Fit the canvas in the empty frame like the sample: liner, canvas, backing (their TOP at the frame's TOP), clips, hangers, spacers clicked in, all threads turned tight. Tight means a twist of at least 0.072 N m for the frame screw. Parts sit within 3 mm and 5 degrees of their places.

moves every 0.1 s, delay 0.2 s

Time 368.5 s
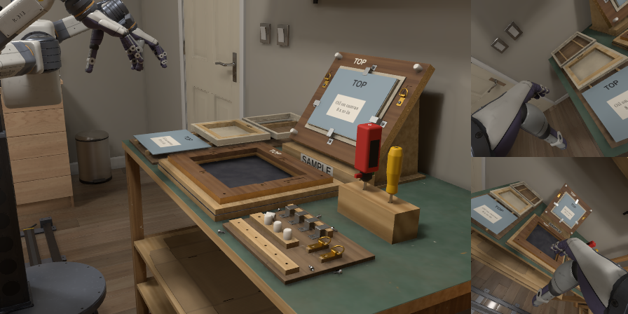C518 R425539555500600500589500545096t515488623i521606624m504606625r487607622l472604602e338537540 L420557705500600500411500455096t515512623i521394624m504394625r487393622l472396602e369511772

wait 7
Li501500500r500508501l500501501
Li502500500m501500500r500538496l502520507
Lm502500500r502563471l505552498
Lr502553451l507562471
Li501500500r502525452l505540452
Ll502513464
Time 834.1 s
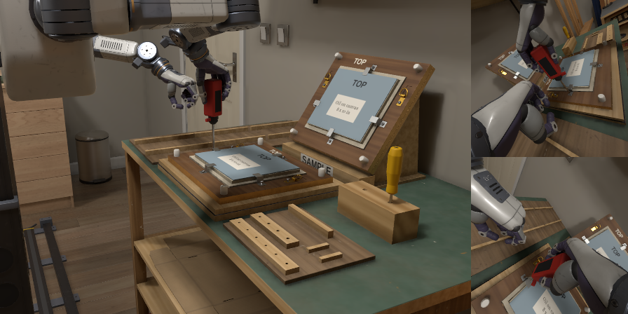C518 R481570612503600496562501579035t516521624i522571625m504572625r488571621l473568610e501504521 L460583634519597483410524537005t517467606i518439608m506457574r491460565l478461559e350528657

R501505500
hold
hold
hold
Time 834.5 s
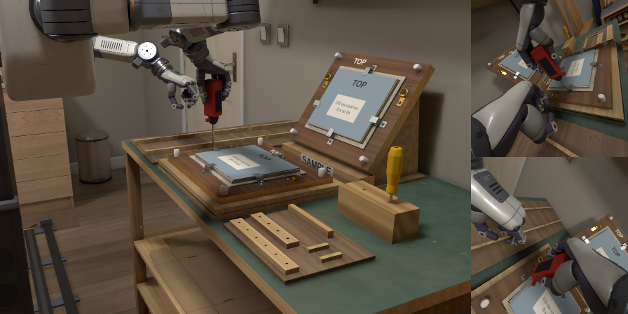C518 R481570612503600496562501579035t515521624i522571625m504572625r488571621l473568610e501504521 L460583634519597483410524537005t517467606i518439608m506457574r491460565l478461559e350528657

hold
hold
R500505499
hold
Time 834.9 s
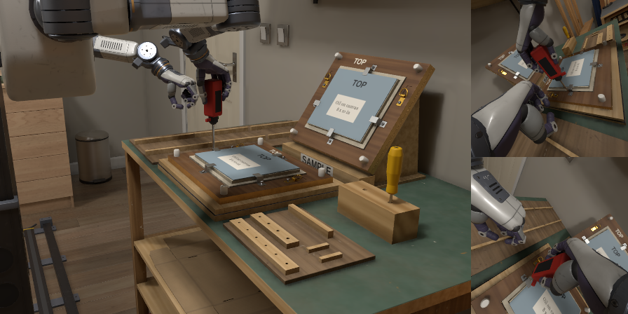C518 R481570612503600496562501579035t515521624i522571625m504572625r488571621l473568610e501504521 L460583634519597483410524537005t517467606i518439608m506457574r491460565l478461559e350528657

hold
Rt503547478r500492498
hold
hold
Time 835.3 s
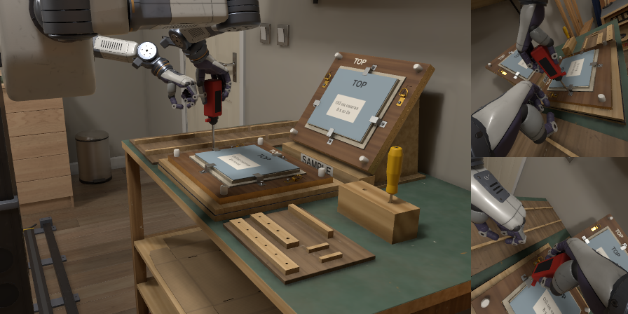C518 R481570612503600496562501579035t515521624i522571625m504572625r488571621l473568610e501504521 L460583634519597483410524537005t517467606i518439608m506457574r491460565l478461559e350528657

R501505500
hold
hold
R500506499
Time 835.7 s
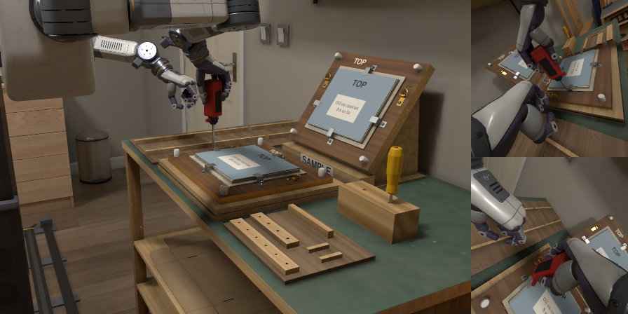C518 R481570612503600496562501579035t515521624i522571625m504572625r488571621l473568610e501504521 L460583634519597483410524537005t517467606i518439608m506457574r491460565l478461559e350528657

hold
hold
hold
hold
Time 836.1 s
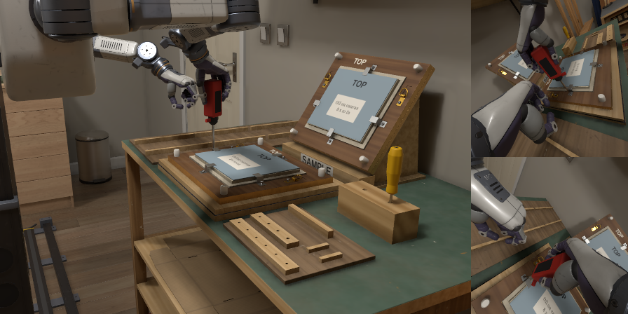C518 R481570612503600496562501579035t515521624i522571625m504572625r488571621l473568610e501504521 L460583634519597483410524537005t517467606i518439608m506457574r491460565l478461559e350528657

hold
hold
hold
hold
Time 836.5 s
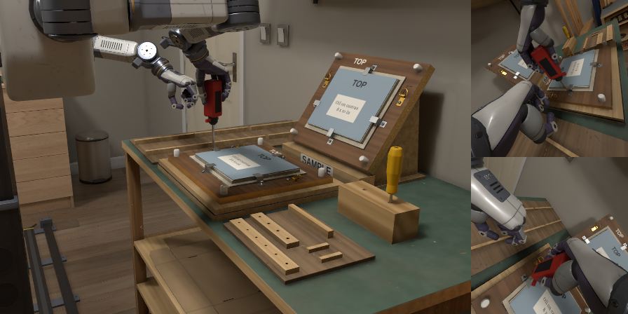C518 R481570612503600496562501579035t515521624i522571625m504572625r488571621l473568610e501504521 L460583634519597483410524537005t517467606i518439608m506457574r491460565l478461559e350528657

hold
hold
hold
hold
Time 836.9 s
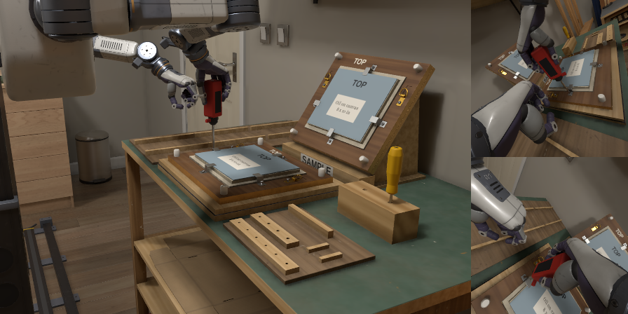C518 R481570612503600496562501579035t515521624i522571625m504572625r488571621l473568610e501504521 L460583634519597483410524537005t517467606i518439608m506457574r491460565l478461559e350528657

hold
Rt505547479i498474491
hold
hold
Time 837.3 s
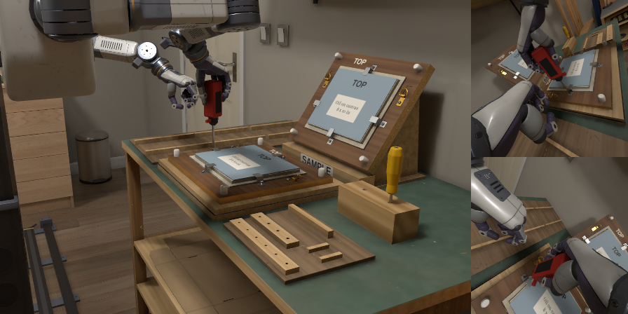C518 R481571612503600496561501579035t514521624i522571625m504572625r488572621l473568610e501504521 L460583634519597483410524537005t517467606i518439608m506457574r491460565l478461559e350528657

hold
hold
hold
hold
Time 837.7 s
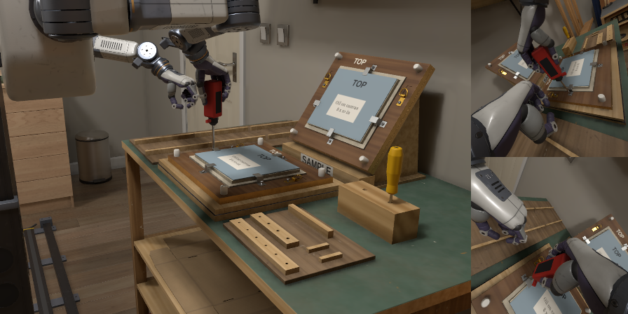C518 R481571612503600496561501579035t513521624i520571625m504572625r488572621l473568610e501504521 L460583634519597483410524537005t517467606i518439608m506457574r491460565l478461559e350528657

Rt511548479i500476492m500487496r500490498
hold
Rt517549478i500479493r500490498
hold
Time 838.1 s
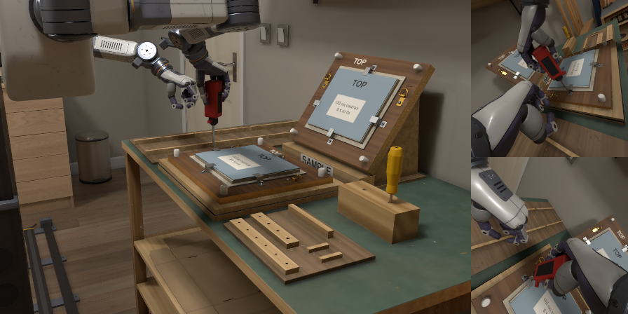C518 R480571613504600496560501580035t506520624i520568624m504572625r488575621l473568610e501504521 L460583634519597483410524537005t517467606i518439608m506457574r491460565l478461559e350528657

Rt519550478
hold
Rt520550477r499489498
hold
Rt521550476
hold
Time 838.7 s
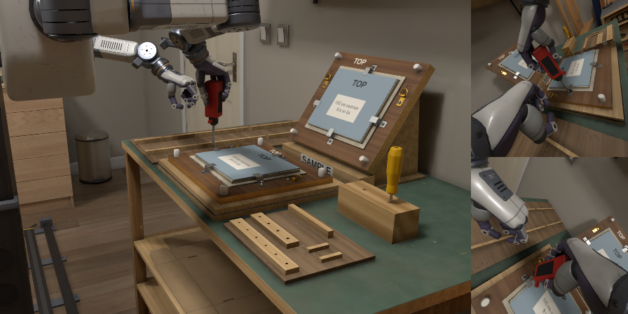C518 R481571612504600496560501580035t507520624i521568625m504572625r488575621l473568610e501504521 L460583634519597483410524537005t517467606i518439608m506457574r491460565l478461559e350528657

R502502499500500500500
R501501499500496500500t522550476
R501499499499492500500e502495495
R500497499499489500500
R499496499500487500500i499476492
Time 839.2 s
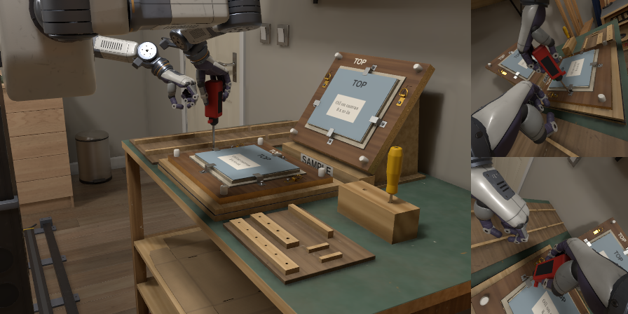C518 R481571612504600496556501583035t510520624i521569625m504572625r488575621l473568610e501504520 L460583634519597483410524537005t517467606i518439608m506457574r491460565l478461559e350528657

R499495500501486500500
R498494500501486500500
R498494499500487500500t511548477i499473490r500492498
R498494499500487500500t508546478e503495493
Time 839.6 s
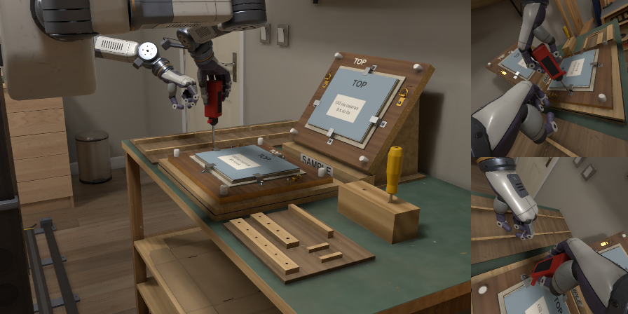C518 R481570612505600496537502593035t519521624i521572625m504572625r487571621l473568610e503503516 L461584634519597483410524537005t517467606i518439608m506457574r491460565l478461559e351528657

R498495499500487500500t505545478i500471490r500493498e502493495
R498495499501487500500t502545479
R498496499501487500500
R499496498500488500500t496544479i500470489
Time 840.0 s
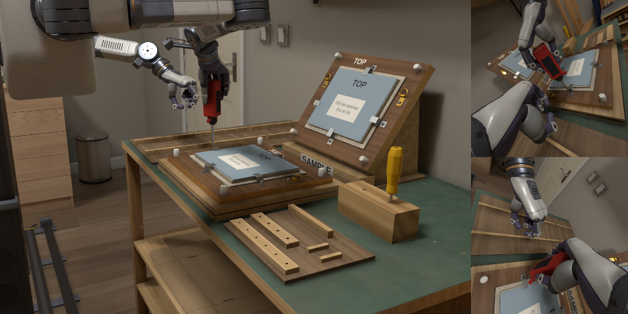C518 R481570611505600497517502599033t526523624i519573625m504570625r487566620l473568610e505502513 L461584634519597483410524537005t517467606i518439608m506457574r491460565l478461559e351528657

R500500498499489500500
R501499499500490500500t493543480r501497500
R500498500500492500500
R499497499500495500500t491543480m501489496
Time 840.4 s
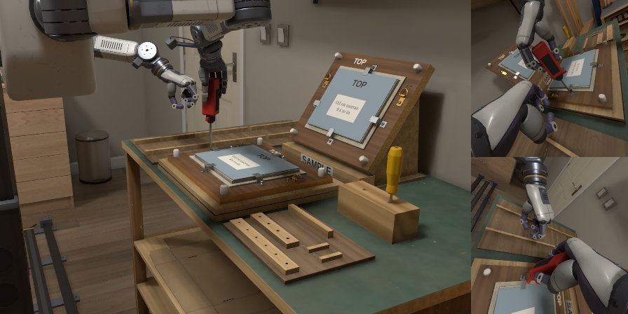C518 R480569611506600499499501600032t529524624i518574625m503569625r487564619l473568610e506502511 L460583634519597483410524537005t517467606i518439608m506457574r491460565l478461559e350528657

Rt491543480r501496499
R500498499500499500500
Rt491544480r501494498
hold
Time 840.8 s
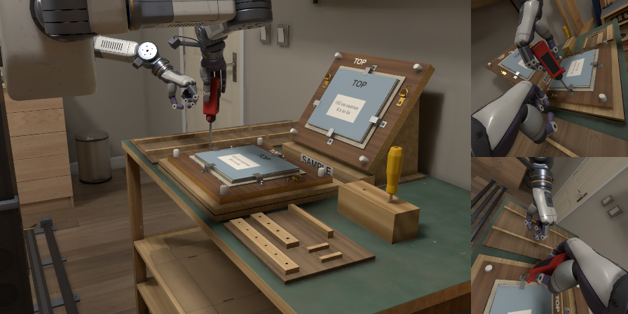C518 R480568611506600500490501600033t525524624i517574625m503570625r487566621l473568610e506502510 L460583634519597483410524537005t517467606i518439608m506457574r491460565l478461559e350528657

Rt492544479r501494498
hold
Rt493545478i502471490
hold
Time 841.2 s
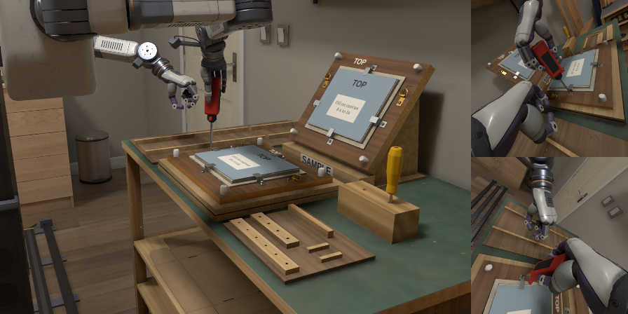C518 R481568611506600500490501599034t521523625i518573625m503571625r487568621l473568610e506502510 L460584634519597483410524537005t517467606i518439608m506457574r491460565l478461559e351528657

hold
R501492501t499547479i502473491r501491498
R504485504500502500500
R511485509500512499500e496488509
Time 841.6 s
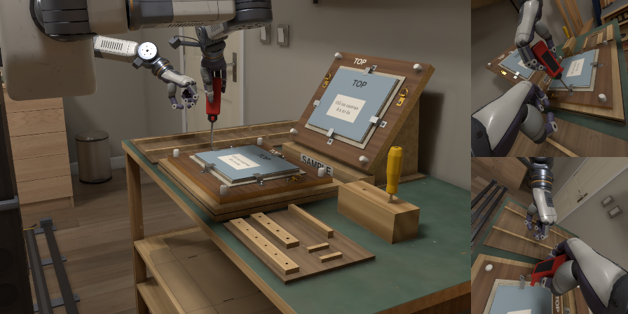C518 R480568611506600500490501599035t514521624i519571625m503571625r487571621l473568610e506502510 L460583634519597483410524537005t517467606i518439608m506457574r491460565l478461559e351528657

R516490514499522498500t502547479i498475491r501490497e493485514
R519495516499529498500e490490521
R520499517499533498500e487494526
R520500518499535498500e485500528
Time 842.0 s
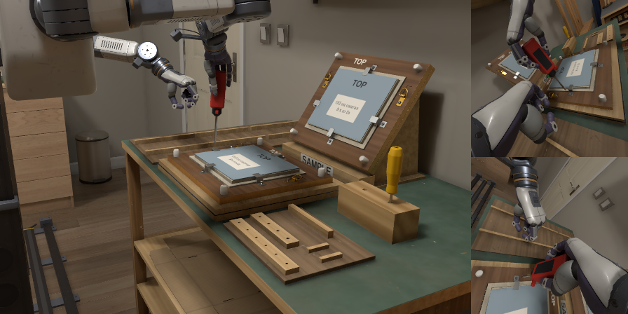C518 R485564614507600498506502600035t512521624i522570625m504572626r488572622l473568610e504498513 L460583634519597483410524537005t517467606i518439608m506457574r491460565l478461559e351528657

R519500517499532497500t504547479r500491497e485511527
R513503511499524498500e489516519
R508506506499514499500e493517512
R503508502500506499500e497513506
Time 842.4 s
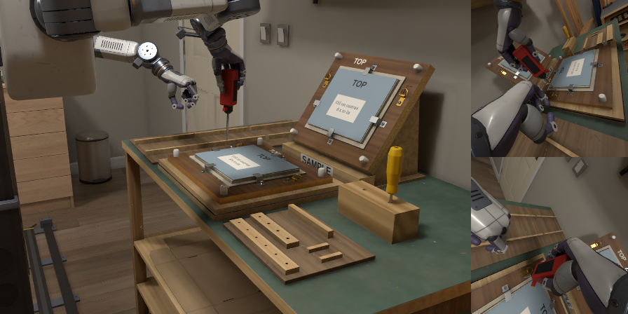C518 R493563621507600493551502586035t512521624i520571625m504572626r487572621l473568610e499499524 L460584634519597483410524537005t517467606i518439608m506457574r491460565l478461559e351528657

R500509500t505547479r501492498e499513501
R500505499
hold
R500499500
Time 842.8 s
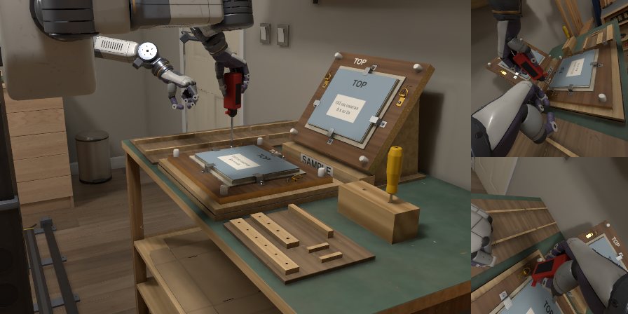C518 R495567623507599492562502578035t512521624i520571625m504572626r487572621l473568610e497505527 L460584634519597483410524537005t517467606i518439608m506457574r491460565l478461559e351528657

hold
Rt506547479
hold
hold
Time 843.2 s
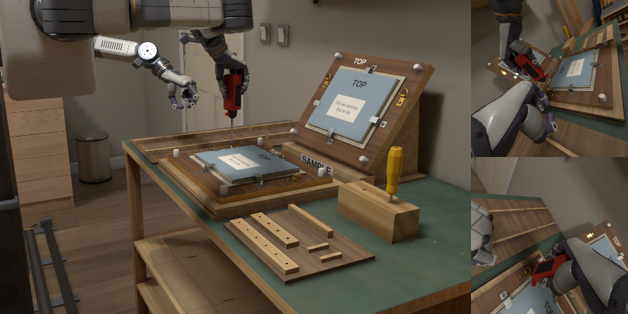C518 R495568623507599492562502579035t512521624i520571625m504572626r487572621l473568610e497506527 L460583634519597483410524537005t517467606i518439608m506457574r491460565l478461559e350528657

R499500500
R498501501500500499500e499506501
R497502502500500498500e498511502
R497502502e498511502
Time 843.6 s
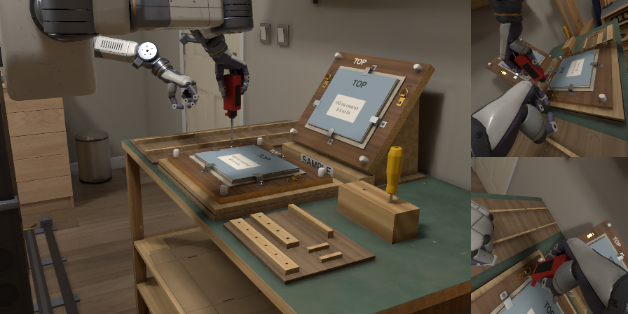C518 R495568623507599492562502579035t513521624i520571625m504572625r487572620l473568610e497506527 L460583634519597483410524537005t517467606i518439608m506457574r491460565l478461559e350528657

R498501501e499509500
R500501500e500508498
R500502499t506548479m501487495r500493499e500509498
R500502499500500499500e500509498
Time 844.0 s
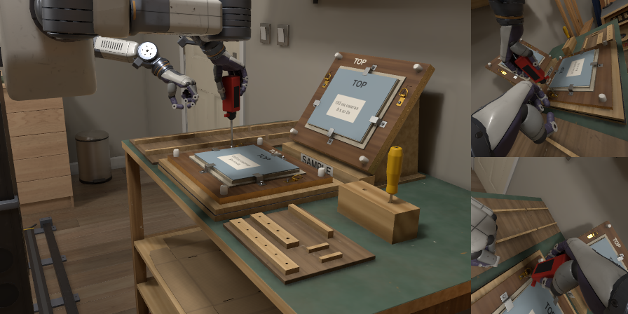C518 R494569624509599492562501579035t513521624i520571625m504572625r487572620l473568610e496510528 L460583634519597483410524537005t517467606i518439608m506457574r491460565l478461559e350528657

hold
hold
hold
hold
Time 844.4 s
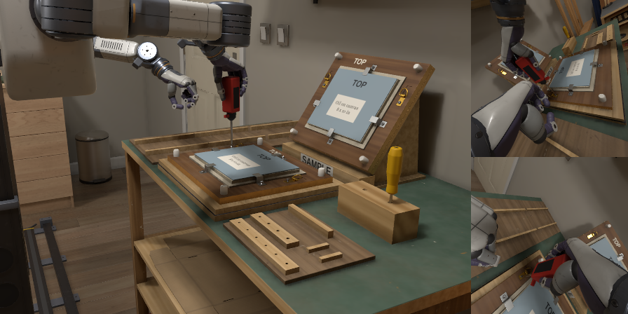C518 R494569623509599492562500579035t515521624i520571625m504571625r487571621l473568610e496513527 L460583634519597483410524537005t517467606i518439608m506457574r491460565l478461559e351528657

hold
R500502500
R500503501
R500504501
R500505500
R500506500
R501507500e499511498
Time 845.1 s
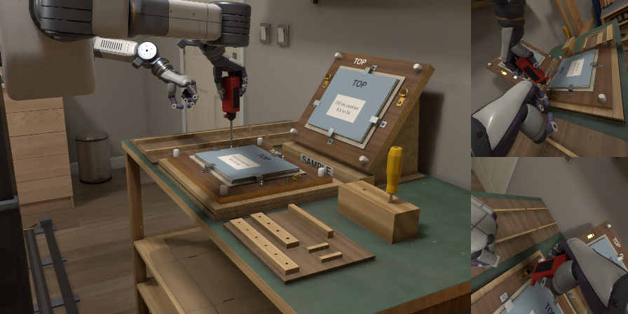C518 R494570624510599492562500579035t515521624i520571625m504571625r487571621l473568610e496513527 L460583634519597483410524537005t517467606i518439608m506457574r491460565l478461559e351528657

Re499515497
R501507499
hold
hold
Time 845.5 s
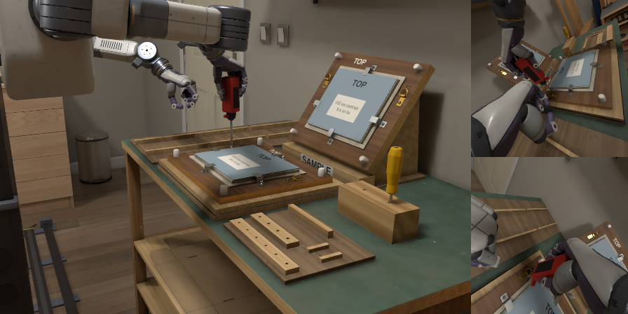C518 R494570624510599492562500579035t515521624i520571625m504571625r487571621l473568610e496516527 L460583634519597483410524537005t517467606i518439608m506457574r491460565l478461559e351528657

R501507500
hold
hold
hold
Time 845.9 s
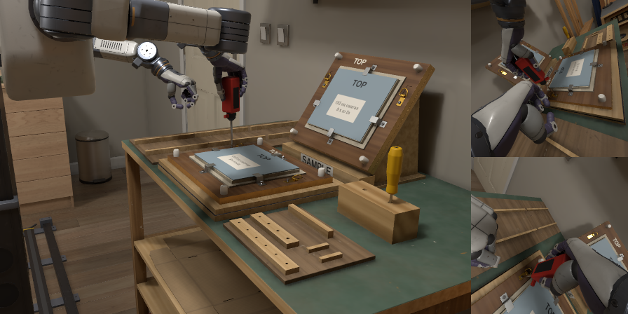C518 R494570624510599492562500579035t515521624i520571625m504571625r487571621l473568610e496517527 L460583634519597483410524537005t517467606i518439608m506457574r491460565l478461559e351528657

hold
hold
R501507499
hold
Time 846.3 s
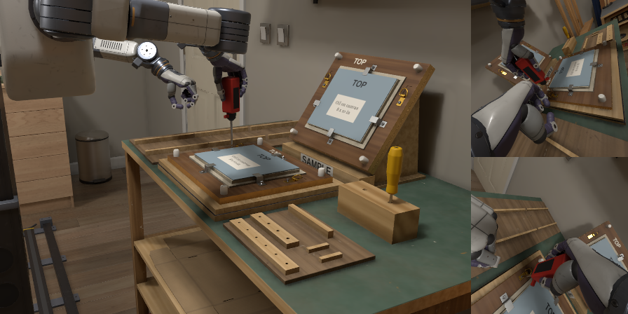C518 R494570624510599492562500579035t515521624i520571625m504571625r487571621l473568610e496517527 L460583634519597483410524537005t517467606i518439608m506457574r491460565l478461559e351528657

hold
hold
hold
hold
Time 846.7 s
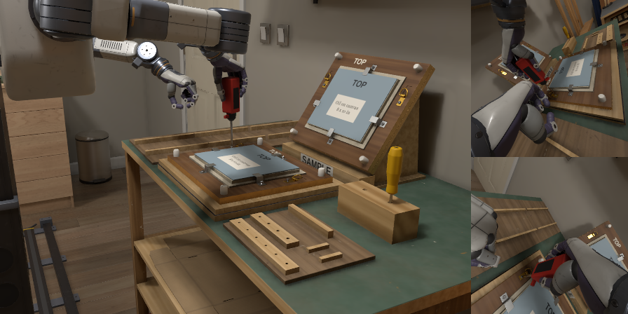C518 R494570624510599492562500579035t515521624i520571625m504571625r487571621l473568610e496517527 L460583634519597483410524537005t517467606i518439608m506457574r491460565l478461559e351528657

hold
hold
R501507500
hold
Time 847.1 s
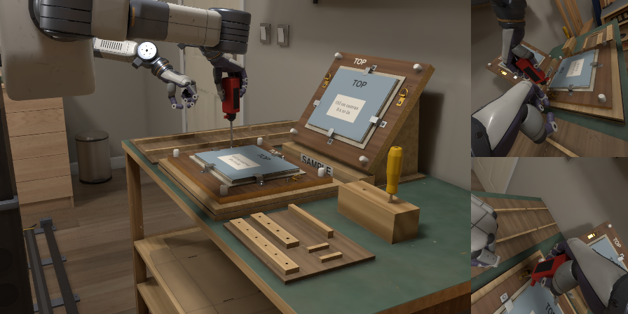C518 R494570624510599492562500579035t515521624i520571625m504571625r487571621l473568610e496517527 L460583634519597483410524537005t517467606i518439608m506457574r491460565l478461559e351528657

hold
hold
hold
hold
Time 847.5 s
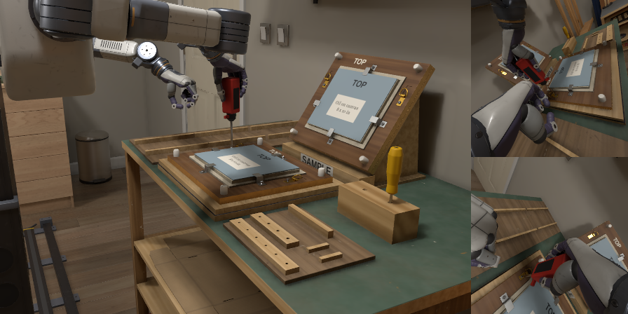C518 R494570624510599492562500579035t515521624i520571625m504571625r487571621l473568610e496517527 L460583634519597483410524537005t517467606i518439608m506457574r491460565l478461559e351528657

hold
hold
hold
hold
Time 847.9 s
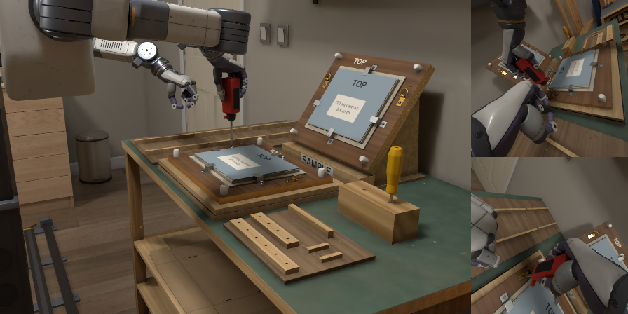C518 R494570624510599492562500579035t515521624i520571625m504571625r487571621l473568610e496517527 L460583634519597483410524537005t517467606i518439608m506457574r491460565l478461559e351528657

hold
R500507499
hold
hold
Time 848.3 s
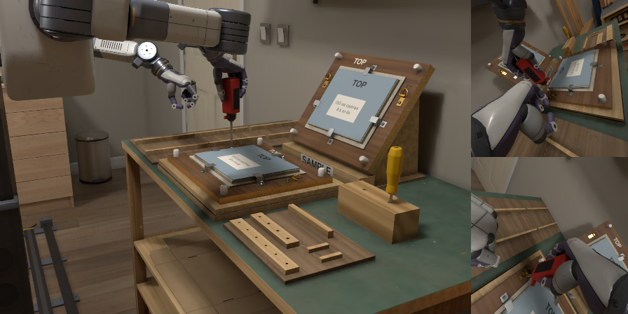C518 R494571624510599492562500579035t515521624i520571625m504571625r487571621l473568610e496517527 L460583634519597483410524537005t517467606i518439608m506457574r491460565l478461559e351528657

hold
hold
hold
hold
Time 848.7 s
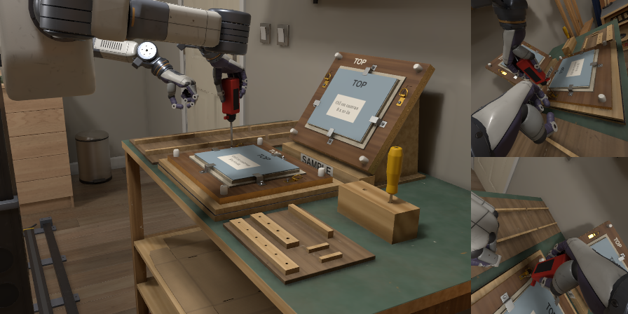C518 R494571624510599492562500579035t514521624i520571625m504571625r487571621l473568610e496517527 L460583634519597483410524537005t517467606i518439608m506457574r491460565l478461559e351528657

hold
hold
R502505499
Rt513548479i500477493m499485495
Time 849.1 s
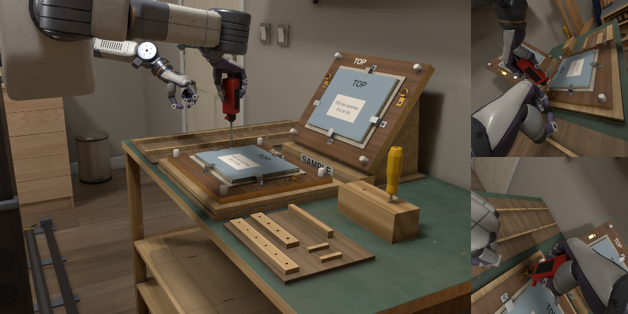C518 R494571624510599492561500579035t511521624i520570625m504572625r487574621l473568610e496517527 L460583634519597483410524537005t517467606i518439608m506457574r491460565l478461559e351528657

Rt517548478i500479493
Rt522549478i499482494
R502504499499502501500
R502503498499499501500t523550477
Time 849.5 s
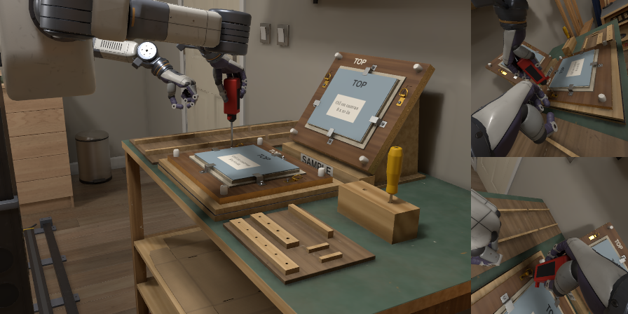C518 R494571624510599493560500580034t503520623i522567624m505573625r487577621l473568610e496517527 L460583634519597483410524537005t517467606i518439608m506457574r491460565l478461559e351528657

R501501498500495501500
R501499498500490500500
R500497498499486500500t522550476i499480493
R499496498500484500500
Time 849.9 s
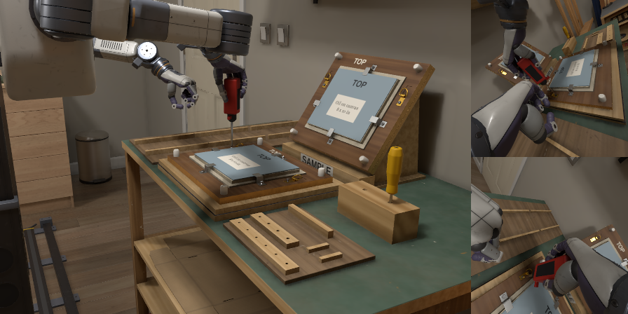C518 R494571624510599493555500583035t506520624i521568624m504573625r487576621l473568610e497517525 L460583634519597483410524537005t517467606i518439608m506457574r491460565l478461559e351528657

R498496498500483500500
R497496498500483500500t514548477i499476492r501490498
R498496499500484500500
R498496498501485500500t508546478i499473491m500486495r501492498
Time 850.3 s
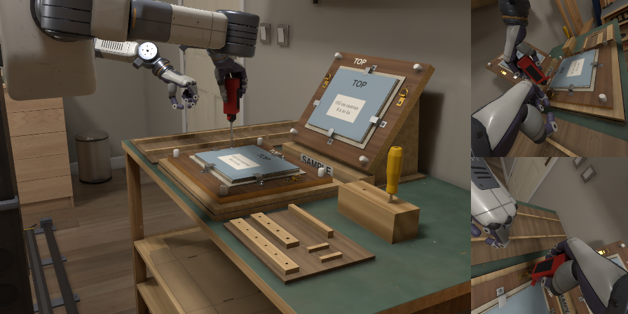C518 R494571623511599495533501594035t517522624i521572625m504573625r486573621l473568610e500518521 L461584634519597483410524537005t517467606i518439608m506457574r491460565l478461559e351528657

R498496498501485500500t504546479i499472491r501493498
R498496498501485500500
R499495498500486500500t498545479i499471490r501495499
R500498497500489500500
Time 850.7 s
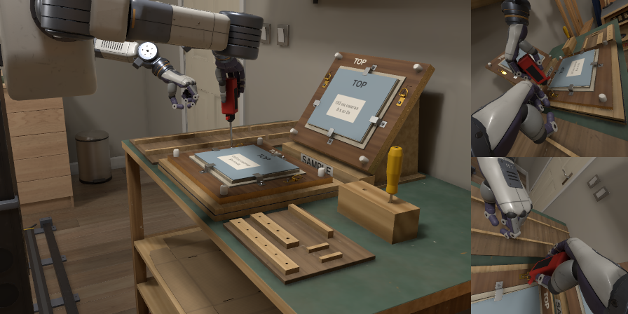C518 R493571622512599498509501600033t526523624i521573625m503570625r487567620l473568610e501518517 L461584634519597483410524537005t517467606i518439608m506457574r491460565l478461559e350528657

R500498499500492500500t495544480i499470490e501498499
R500498499500495500500
R499497500500497500500t494544480r501495499
hold
